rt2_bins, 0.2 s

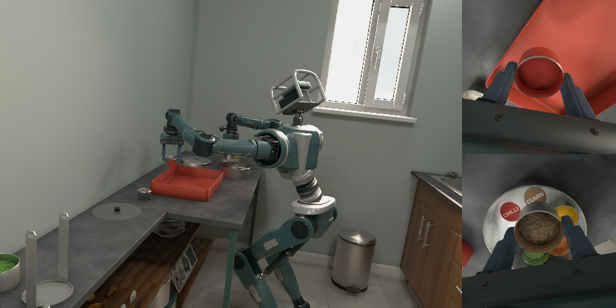R 475 -99 122, -1 -1 -100, 4 -100 1, 59. L 480 397 147, -1 0 -100, -62 -79 0, 59. Base. Camera -712 1674 545, 54 -82 -20, -82 -57 10

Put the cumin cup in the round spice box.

0 131 129 122 128 128 128 137 128 128 128 128 128 128 137 128 128 128
